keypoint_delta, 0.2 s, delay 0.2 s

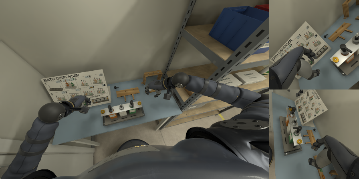R 116 513 320, 0 100 0, -85 0 53, 34, tips 15 22 124, 24 71 126, 7 71 125, -10 40 66, -22 39 60. L -289 510 224, -1 100 0, 5 0 -100, 37, tips 15 -21 124, 24 -73 125, 6 -72 125, -10 -41 66, -21 -39 60. Base. Camera 730, 0 82 58, 100 0 0

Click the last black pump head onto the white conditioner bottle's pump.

R500500500t500500500i500500500r500500500l500500499 L522444547483499504487498495t501498500i499502499m500502500r500501500l500500499 B500500500
